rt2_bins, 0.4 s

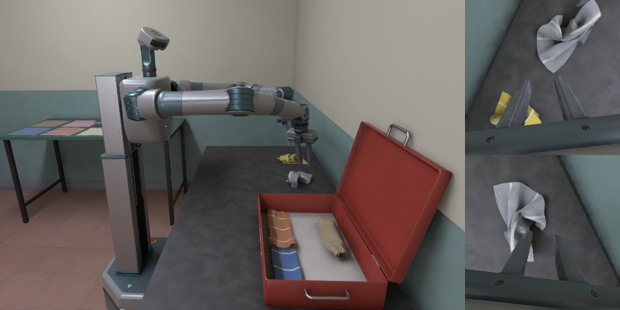R 788 -77 119, 19 19 -96, 81 -59 5, 38. L 753 119 158, 19 -18 -96, -80 -60 -5, 44. Base. Camera 527 -1507 625, -5 95 -31, 100 5 -1

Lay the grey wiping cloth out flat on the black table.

0 131 136 112 124 139 77 179 121 129 124 133 138 178 168 128 128 128
